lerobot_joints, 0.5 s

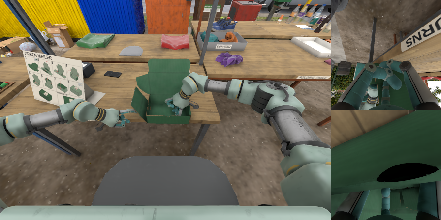R joints 79 25 -96 84 -116 71 90, 565 -50 816, 11 30 -95, -64 75 16, 9, tips 0 0 146, 16 10 108, -17 9 108. L joints 65 62 -88 112 -111 44 93, 478 206 824, 30 -55 -78, 57 76 -31, 56, tips 0 -7 134, -17 10 96, -71 -41 146. Torso joints 345. Base. Head 0 50. Camera 99 2 1376, 64 0 -77, 0 -100 0
{"right_j1.pos": 78.9, "right_j2.pos": 24.8, "right_j3.pos": -95.6, "right_j4.pos": 83.8, "right_j5.pos": -115.6, "right_j6.pos": 71.1, "right_j7.pos": 90.3, "right_grip.pos": 7, "right_thumb_x.pos": 0.0, "right_thumb_y.pos": 0.4, "right_thumb_z.pos": 145.5, "right_index_x.pos": 16.1, "right_index_y.pos": 9.6, "right_index_z.pos": 108.0, "right_middle_x.pos": -16.5, "right_middle_y.pos": 9.4, "right_middle_z.pos": 108.1, "left_j1.pos": 65.2, "left_j2.pos": 62.5, "left_j3.pos": -88.5, "left_j4.pos": 112.0, "left_j5.pos": -110.6, "left_j6.pos": 43.6, "left_j7.pos": 93.5, "left_grip.pos": 40, "left_thumb_x.pos": 0.0, "left_thumb_y.pos": -6.8, "left_thumb_z.pos": 134.3, "left_index_x.pos": -17.4, "left_index_y.pos": 10.4, "left_index_z.pos": 95.6, "left_middle_x.pos": -70.7, "left_middle_y.pos": -40.8, "left_middle_z.pos": 146.4, "t1.pos": 345.4, "forward.pos": 0.0, "left.pos": 0.0, "turn_left.pos": 0.0, "pan.pos": 0.1, "tilt.pos": 49.9}

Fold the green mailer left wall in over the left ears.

{"right_j1.pos": 78.0, "right_j2.pos": 24.4, "right_j3.pos": -96.0, "right_j4.pos": 82.9, "right_j5.pos": -116.0, "right_j6.pos": 70.5, "right_j7.pos": 90.1, "right_grip.pos": 17, "right_thumb_x.pos": 0.0, "right_thumb_y.pos": -21.2, "right_thumb_z.pos": 155.0, "right_index_x.pos": 16.2, "right_index_y.pos": 9.8, "right_index_z.pos": 108.0, "right_middle_x.pos": -16.7, "right_middle_y.pos": 9.2, "right_middle_z.pos": 107.9, "left_j1.pos": 67.8, "left_j2.pos": 50.9, "left_j3.pos": -84.2, "left_j4.pos": 90.3, "left_j5.pos": -80.0, "left_j6.pos": 58.2, "left_j7.pos": 42.8, "left_grip.pos": 40, "left_thumb_x.pos": 0.0, "left_thumb_y.pos": -6.6, "left_thumb_z.pos": 134.7, "left_index_x.pos": -17.0, "left_index_y.pos": 10.4, "left_index_z.pos": 95.8, "left_middle_x.pos": -72.0, "left_middle_y.pos": -39.8, "left_middle_z.pos": 147.1, "t1.pos": 345.0, "forward.pos": 0.0, "left.pos": 0.0, "turn_left.pos": 0.0, "pan.pos": 0.1, "tilt.pos": 49.9}
